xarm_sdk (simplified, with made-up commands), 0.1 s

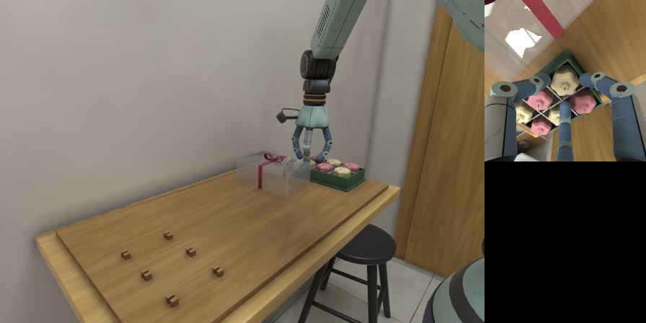R 445 -260 849, 2 0 -100, 43 -90 1, 47, tips 0 -32 147, 27 15 147, -27 15 147. Base. Camera -7 412 1086, 71 -64 -30, -67 -74 0
arm.set_servo_cartesian([445.5, -259.5, 849.3, 179.6, -1.2, 25.3])
arm.set_gripper_position(279)
arm.move_thumb(0.0, -31.8, 146.6)
arm.move_index(27.3, 15.1, 146.7)
arm.move_middle(-26.8, 15.2, 146.7)
base.move(0.0, 0.0, 0.0)

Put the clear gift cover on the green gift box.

arm.set_servo_cartesian([445.4, -257.9, 873.5, 179.6, -1.1, 26.1])
arm.set_gripper_position(281)
arm.move_thumb(0.0, -31.9, 146.6)
arm.move_index(27.2, 16.0, 146.7)
arm.move_middle(-27.2, 15.5, 146.6)
base.move(-0.1, 0.0, 0.0)
